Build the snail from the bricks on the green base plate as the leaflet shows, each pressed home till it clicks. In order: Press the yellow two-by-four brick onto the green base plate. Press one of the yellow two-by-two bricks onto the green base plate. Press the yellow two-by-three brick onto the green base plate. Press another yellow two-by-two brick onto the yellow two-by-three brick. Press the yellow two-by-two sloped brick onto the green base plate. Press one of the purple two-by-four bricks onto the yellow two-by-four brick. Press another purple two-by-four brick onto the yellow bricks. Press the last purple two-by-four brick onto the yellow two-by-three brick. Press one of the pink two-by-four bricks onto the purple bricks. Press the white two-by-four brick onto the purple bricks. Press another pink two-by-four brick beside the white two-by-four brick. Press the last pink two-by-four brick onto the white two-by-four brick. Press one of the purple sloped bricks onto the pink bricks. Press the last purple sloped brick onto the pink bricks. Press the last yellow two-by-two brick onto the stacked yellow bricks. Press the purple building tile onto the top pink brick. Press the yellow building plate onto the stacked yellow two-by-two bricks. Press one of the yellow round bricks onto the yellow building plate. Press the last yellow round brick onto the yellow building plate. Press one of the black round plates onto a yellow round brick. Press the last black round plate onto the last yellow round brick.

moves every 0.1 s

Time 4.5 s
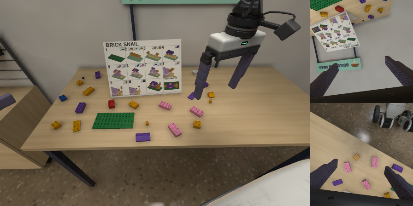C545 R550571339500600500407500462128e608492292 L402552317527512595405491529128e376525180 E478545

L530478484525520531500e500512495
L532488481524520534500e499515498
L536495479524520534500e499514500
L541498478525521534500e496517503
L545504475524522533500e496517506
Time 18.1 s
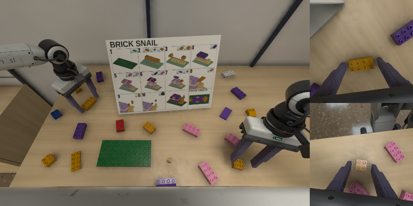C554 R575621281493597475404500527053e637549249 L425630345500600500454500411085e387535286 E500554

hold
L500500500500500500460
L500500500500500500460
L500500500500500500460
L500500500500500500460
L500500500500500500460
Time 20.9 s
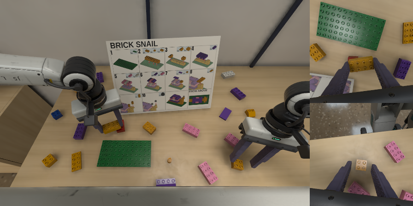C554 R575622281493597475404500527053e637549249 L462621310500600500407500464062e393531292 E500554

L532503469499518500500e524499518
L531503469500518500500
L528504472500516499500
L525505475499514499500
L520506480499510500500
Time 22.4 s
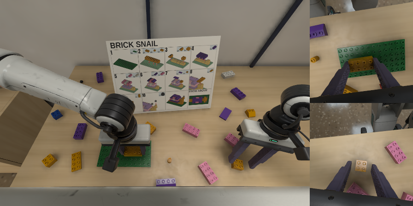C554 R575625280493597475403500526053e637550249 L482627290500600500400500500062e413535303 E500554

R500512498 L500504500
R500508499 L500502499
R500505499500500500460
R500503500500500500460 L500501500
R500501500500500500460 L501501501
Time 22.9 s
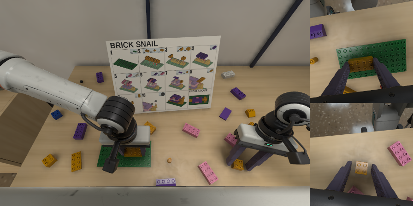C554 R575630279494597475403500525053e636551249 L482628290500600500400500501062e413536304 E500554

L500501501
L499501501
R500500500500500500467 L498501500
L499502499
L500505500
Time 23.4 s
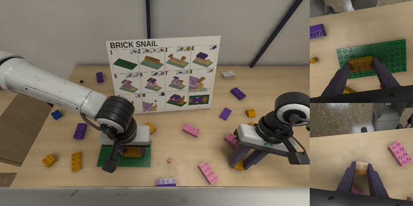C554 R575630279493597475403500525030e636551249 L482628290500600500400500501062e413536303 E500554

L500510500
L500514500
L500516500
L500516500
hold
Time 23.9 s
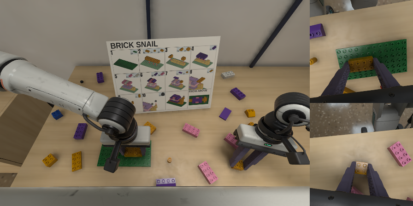C554 R575630280494597475403500525030e636552250 L482629290499600500400499501062e413537304 E500554

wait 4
R500499502
hold
R500500502
hold
hold
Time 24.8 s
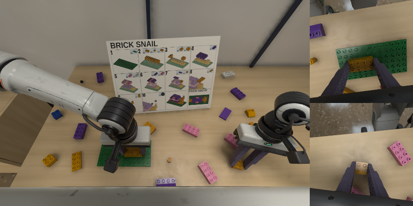C554 R575630280494597475403500525030e636552250 L482629290499600500400499501062e413537304 E500554

E501498
E501486
E500468
E500458
E500466
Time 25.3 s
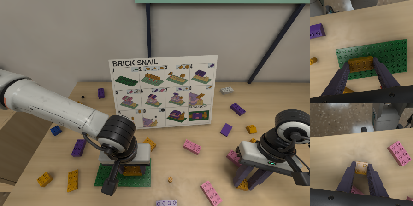C547 R575631278493597475403500526030e636553248 L482631289499600501400499501062e413538303 E500547

hold
hold
hold
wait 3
E500501
E500513
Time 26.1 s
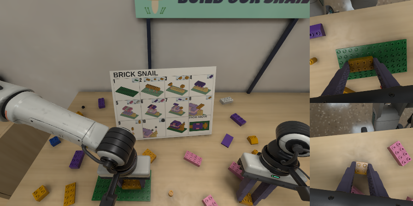C544 R575632278493597475403500526030e636554248 L482631288499600501400499501062e413539302 E500545

E500531
E500542
E500535
hold
hold
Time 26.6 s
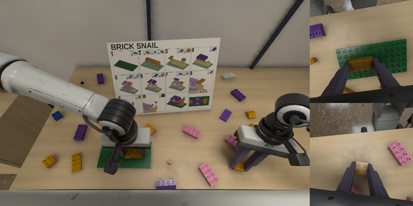C554 R575630280493597475403500526030e636552250 L482629290499600501400499501062e413537304 E500554

hold
hold
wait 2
L500508500
L500502500499500500510
L500501500499500500509
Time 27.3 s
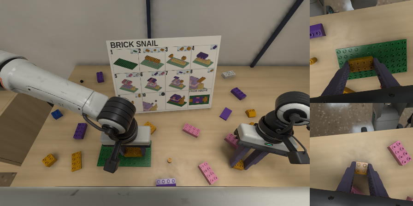C554 R575629279493597475403500526030e636551249 L482629290499600500400499501062e413536304 E500554

hold
hold
hold
hold
R500499500 L500498500
R499490501 L499489500
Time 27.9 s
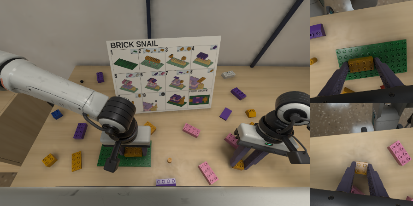C554 R575629280493597475403500526030e636551249 L482629290499600500400499501071e413536304 E500554

R495480503500502500500 L496480500500499500500e492484497
R482477504500507500500 L482480498498494499500e477483489
R468478505500512500500 L466485497495489499482e459490478
R458484506500516500500 L457491496493485499500e449496469
R454491505499517500500 L456496495492484499500e451501464
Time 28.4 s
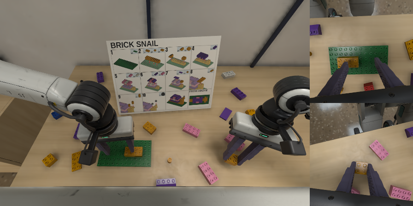C554 R563618282490597477409500541030e633555257 L470620289502600494401501486071e397530295 E500554

R452496504499517500500 L457498495492484499500e454501460
R452499504500518501500 L456500496493484499500
R452500504500518501500 L456501496493483499500
R451500504500518501500 L457501496493483498500
R452501504501518500500 L457500497493484497500
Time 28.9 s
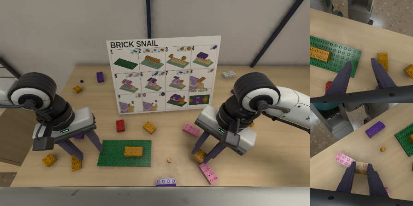C554 R536617284482597481428500569030e618568275 L446619286510598482410501456053e373532268 E500554

R452501504501517500500 L457500496493484497500
R452500504500517501500 L457501496494484497500
R452500505500518501500 L458501497494484496500
R453500505500518500500 L458501497494483496500
R453500505500518500500 L459501497494484496500
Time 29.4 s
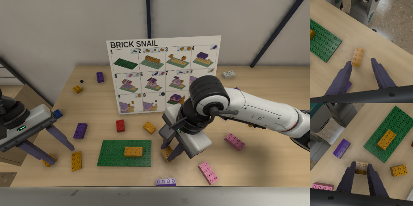C554 R510617287478597488454501589030e595577289 L422619284525594475429501430053e365536241 E500554

R453500504501518501500 L463503498496486496500
R453500504501517501500 L469504498497489497500
R453501505500517501500 L478505498498493498500
R453501505500517501500 L486507499
R457502504501516501500 L493505499499499500500
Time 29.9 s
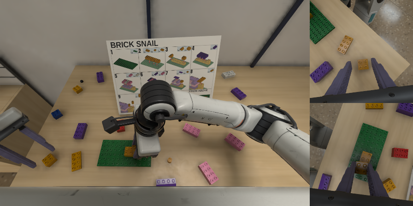C554 R486617289475597495482501598030e570580295 L408621283535591476442501419053e364538231 E500554

R463503504501514500500
R471505503500509501500
R479506502500505501500
R489505501
R496503501
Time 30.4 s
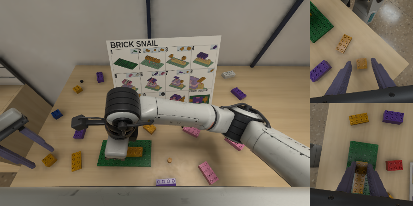C554 R470620290475597500501500600030e557581295 L407622283535591475442500418053e364538231 E500554

hold
hold
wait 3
R500500499
R500500498
hold
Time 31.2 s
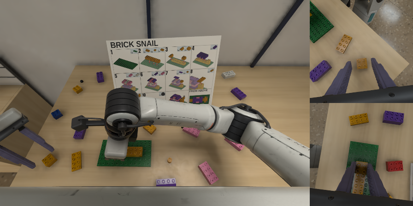C554 R469620290474597500501500600030e557581295 L407622283535591475442500418053e364538231 E500554

hold
hold
R500506502
R501512503
R502514502
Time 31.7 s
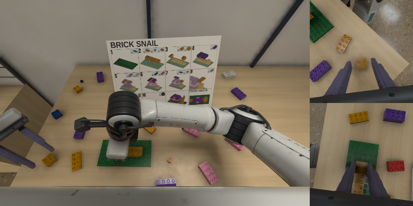C554 R470623290474597500500500600030e558582294 L407622283535591475442500418053e364538231 E500554

R501513500
R501510500
R501506500
R501503501
hold
R500503501
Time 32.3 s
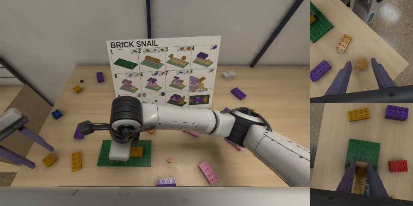C554 R470626290474597500500500600030e559583293 L407622283535591476442500418053e364538231 E500554

R500503500
hold
R501503499
R502503500
R502504501
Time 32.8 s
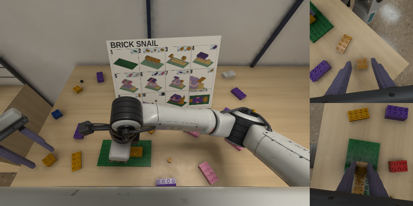C554 R470626290474596500500500600030e559583293 L407622283535591475442500418053e364538231 E500554

R501506501
R500509501
R500512500
R500514500
hold
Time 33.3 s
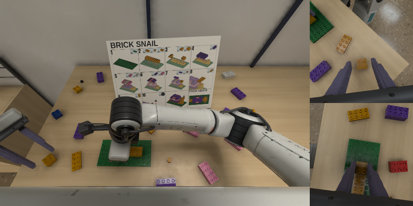C554 R469627291474597500500500600030e559583294 L407622283535591476442500418053e364538231 E500554

hold
R501507500
R501502500
hold
R501502500
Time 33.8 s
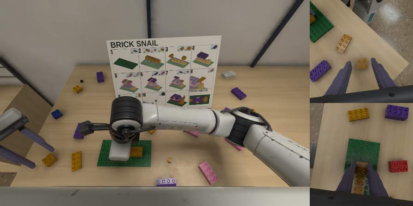C554 R470627290474597500500500600030e559583293 L407622283535591475442500418053e364538231 E500554

hold
R501501499e499503497
R500502500
R499502501
R500502501
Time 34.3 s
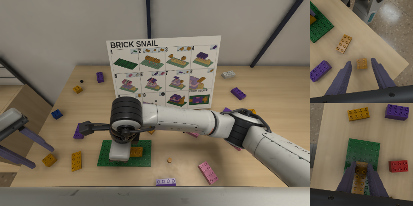C554 R470627291474597500500500600030e559584293 L407622283535591476442500418053e364538231 E500554

R501502501
R502502500
R501502499
R500505499
R500508500
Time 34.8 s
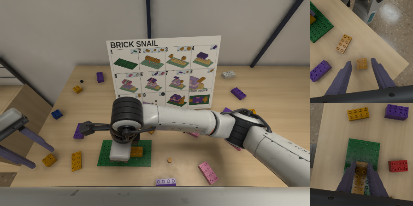C554 R470627291474596500500500600030e559584293 L407622283535591475442500418053e364538231 E500554

R499511500
R499511500
R500512500
hold
hold
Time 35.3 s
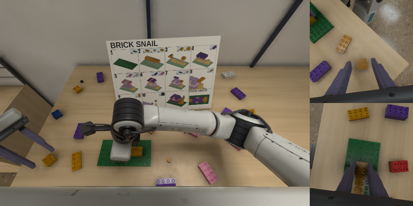C554 R470628291473596500500500600030e560584293 L407622283535591476442500418053e364538231 E500554

R500506500
R500502500500500498510
R500501500500500498509
hold
L500500500
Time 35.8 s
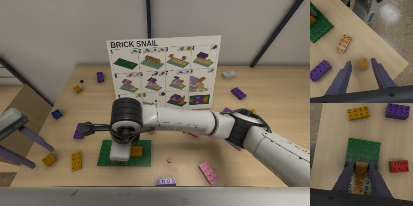C554 R470628291474597500500500600039e559584293 L407622283535591475442500418053e364538231 E500554

R500497500
R501487500
R503478502500502500500
R510480510500508500500
R518486517500514500514
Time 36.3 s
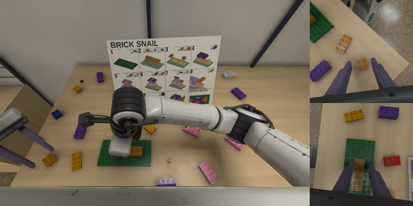C554 R472621292474597502506500600039e560581295 L407622283535591475442500418053e364538231 E500554

R523493521500518500500
R524497522500519500500
R525500522500519500500e523496501
R525501522500519500500e523493502
R524502522500519500500e521496499
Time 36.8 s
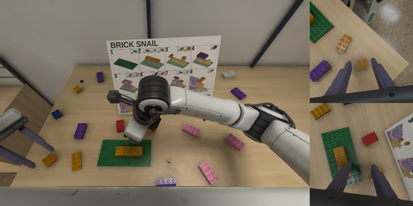C554 R486619305476597511543500590053e571580295 L407622283535591475442500418053e364538231 E500554

R524503522500519500500
R521505520500516500500
R517505516500513499500
R512506512500510499500
R508508508500506500500
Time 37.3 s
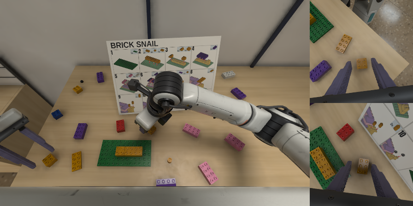C554 R496622314480597517565500576053e579581293 L407622283535591475442500418053e364538231 E500554

R504505504
hold
R500500500
hold
R500501500
R500507501
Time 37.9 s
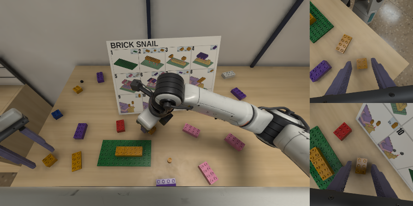C554 R496623315480597517565500576053e580581292 L407622283535591475442500418053e364538231 E500554

R500513501
R499515501
R499513501
R499508501
R499505501
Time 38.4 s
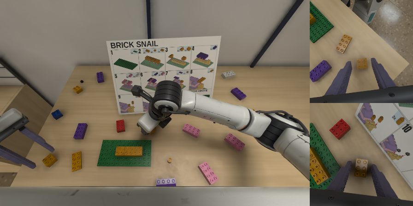C554 R496629316480597517565500576053e581583291 L407622283535591475442500418053e364538231 E500554

R499502500
hold
R500500500500500500460
R500500500500500500460
R500500500500500500460
hold
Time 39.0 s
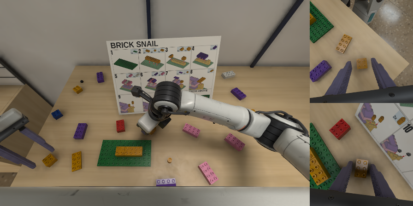C554 R496630316480597517565500576036e580583290 L407622283535591475442500418053e364538231 E500554

R500500500500500500463
hold
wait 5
R500489498500499500500
R499479496500497500500
R490476490500491500500
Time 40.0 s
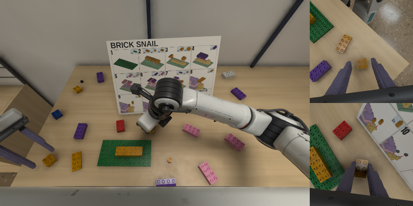C554 R496626315480596517564500577030e580582292 L407622283535591475442500418053e364538231 E500554

R480478484500486499500
R472483480500483499500
R468490479500482500500
R467496478500482501500
R466498479500483501500
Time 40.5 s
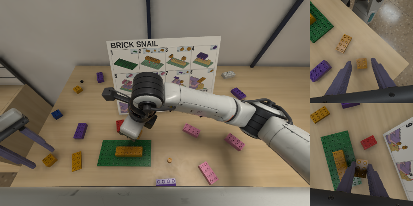C554 R481618304476597510537499593030e568578297 L407622283535591475442500418053e364538231 E500554

R466500478499483500500e470500501
R467501479500483500500
R470503480500484501500
R473503483500486501500
R479504487500489501500
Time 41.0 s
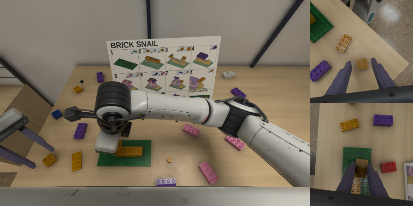C554 R464618293474597502507500600030e552576297 L407622283535591475442500418053e364538231 E500554

R484505491500493500500
R491505495500497500500
R497503497
hold
hold
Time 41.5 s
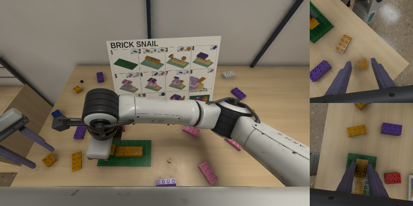C554 R459620290474597500501500600030e548576296 L407622283535591475442500418053e364538231 E500554

R500500501
hold
R500501500 L500501500
R500506500 L501507499500502500500
R500511501 L502513498500504500500
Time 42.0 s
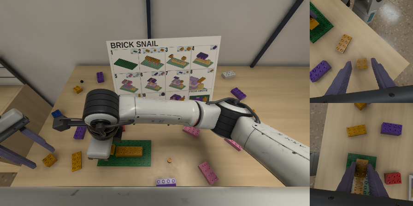C554 R459621291474597500501500600030e549577296 L407623283534591475441500419053e364538232 E500554

R500514501 L503514498
R500513500 L502512498
R501509499 L501509499
R501505500 L501505499501500501460
R501502501 L501502500500500501460
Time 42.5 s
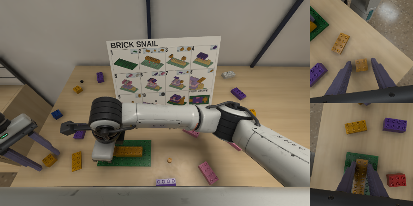C554 R460627291474597500501500600030e550579295 L408629282533591474439500420053e364538234 E500554

R501501501500499500500 L500500500500500500460
R500501500 L500500500
R499501499500500500500 L500500500500500500466
R500501498
hold
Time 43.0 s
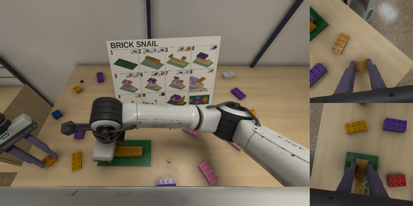C554 R460627291474597500500500600030e550579295 L408629282533591474439500421030e364538234 E500554

R501501500
R501501501
R500505501
R500508501
R499512500
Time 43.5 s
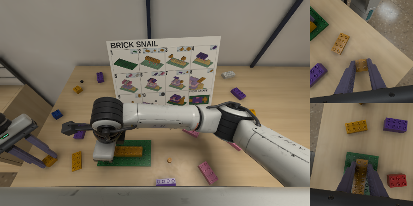C554 R459628291474596500500500600030e550579295 L408629282533591474439500421030e364538234 E500554

R499515500
hold
hold
R500513500
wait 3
L498500501
hold
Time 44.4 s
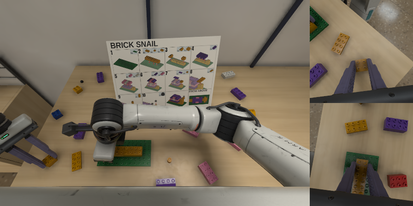C554 R459628291473596500500500600030e550579295 L408629282533591474439500421030e364538235 E500554

L499501500
hold
R500510500
R500504500
R500501500500500499510
R500501500500500499509
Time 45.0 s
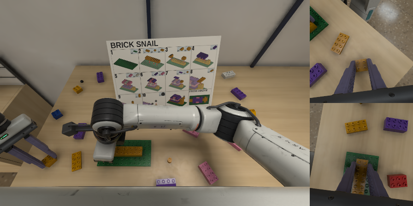C554 R460628291474596500500500600030e550579295 L408629282533591474439500421030e364538234 E500554

hold
hold
R500494500 L501495501
R501483500e498497502 L503486503500499500500
R512477504500502500500 L512482504500495500500
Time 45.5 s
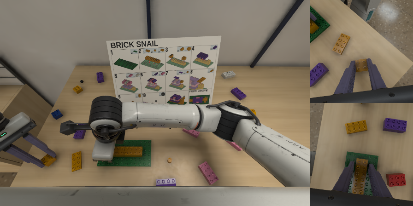C554 R460625291474597500500500600039e550578296 L409626283533591475440500420030e364538233 E500554

R530481509500506500500 L527484505500490500500
R545488513499511499514 L539487507500486500500
R551494515499514498500 L544490507500484499500
R553498516500515498500 L545492507500483499500
R553501515500515498500 L545494507500483499500
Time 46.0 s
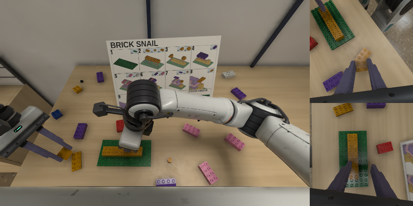C554 R480618297476597504518500598051e570578297 L426620286538591483459500409030e364537236 E500554

R553502515499515498500e545503488 L545495507500483499500
R553501515499515498500 L545496506500483500500
R553501515499516498500 L542497506500484500500
R553501515499516498500 L538498506500486499500
R553502515499515498500 L532501505500488499500
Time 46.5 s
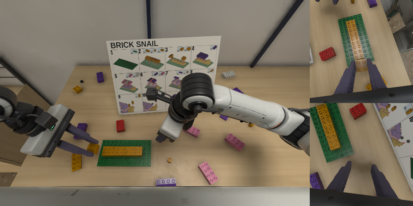C554 R509619305480597510546500589053e595577288 L450617289541591495489499401030e366537249 E500554

R553502515499515498500 L525503503500492499500
R553501515499515498500 L516503502501495500500
R553501515499516498500 L506503501
R553501515499516498500 L501502500
R553501515499515498500
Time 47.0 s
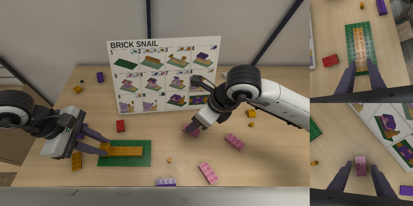C554 R541619314487598513572500570053e617570275 L459619291541591500500500400030e368538255 E500554

R553501514499515498500
R553500515499515499500 Le502489506
R553500515498515499500 Le502489506
R553501514498516499500 Le502489506
R553501514499516499500
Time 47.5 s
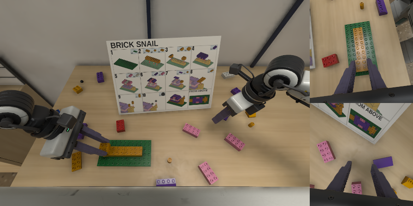C554 R570620322492599513589501546053e630561261 L459619291541591500499500400030e368536256 E500554

R553501515499515499500
R552501514499515499500 L500501499
R552502514499516499500
R549502513499514499500
R543504512499510499500
